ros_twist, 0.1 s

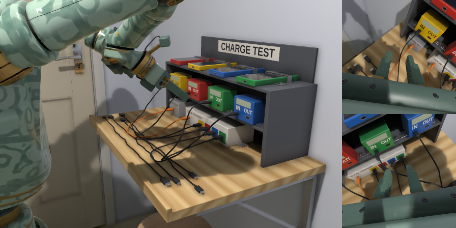R 503 -127 162, 74 -19 -64, -26 -97 -1, 30. L 469 144 177, 65 41 -64, 54 -84 0, 30. Base. Camera 101 -854 372, 43 85 -30, 89 -45 -1

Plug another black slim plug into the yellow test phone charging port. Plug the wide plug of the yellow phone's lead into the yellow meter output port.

right_twist: {linear: {x: -0.108, y: -0.143, z: -0.031}, angular: {x: -0.02, y: 0.03, z: -0.95}}
right_gripper: {position: 0.030}
left_twist: {linear: {x: -0.027, y: 0.101, z: -0.053}, angular: {x: -0.01, y: -0.02, z: 0.73}}
left_gripper: {position: 0.033}
cmd_vel: {linear: {x: 0.000, y: 0.000}, angular: {z: 0.00}}
